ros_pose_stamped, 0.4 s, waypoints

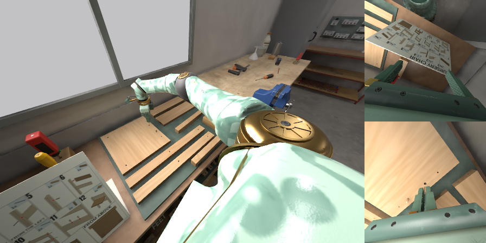R 613 -415 82, 1 1 -100, 73 -68 0, 6. L 494 176 402, 0 0 -100, 0 100 0, 110. Base. Head -56 42. Camera 127 -69 574, 41 -61 -67, -83 -56 0
right_pose: {position: {x: 0.6130, y: -0.4154, z: 0.0822}, orientation: {x: -0.916, y: -0.400, z: -0.006, w: 0.001}}
right_gripper: {position: 0.0063}
left_pose: {position: {x: 0.4945, y: 0.1763, z: 0.4019}, orientation: {x: 0.000, y: 1.000, z: -0.001, w: 0.001}}
left_gripper: {position: 0.1100}
base: {forward: 0.0000, left: 0.0000, turn_left: 0.000}
head: {pan: -0.977, tilt: 0.739}

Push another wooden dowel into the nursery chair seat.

right_pose: {position: {x: 0.6143, y: -0.4155, z: 0.0636}, orientation: {x: -0.916, y: -0.400, z: -0.027, w: 0.010}}
right_gripper: {position: 0.0050}
left_pose: {position: {x: 0.4943, y: 0.1761, z: 0.4024}, orientation: {x: 0.000, y: 1.000, z: 0.000, w: 0.000}}
head: {pan: -0.963, tilt: 0.741}
